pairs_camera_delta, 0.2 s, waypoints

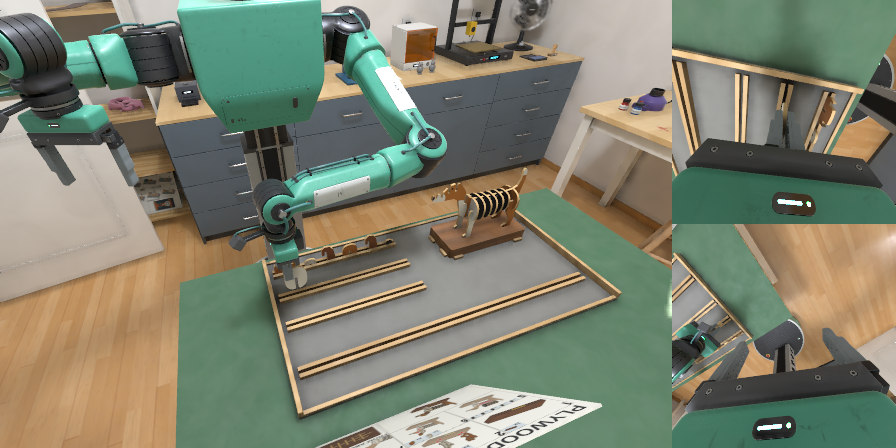R -418 -82 586, 3 76 64, -100 -2 8, 110. L -114 116 786, 4 77 63, -34 -59 73, 5. Base. Camera 687, -3 -77 -64

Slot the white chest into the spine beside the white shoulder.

R: position x=+0 y=+0 z=+0 | L: position x=+34 y=-35 z=-12 rotation rx=-0.1 ry=-3.3 rz=-2.9 grip=-5 | base forward=+0 left=+0 turn_left=+0.0
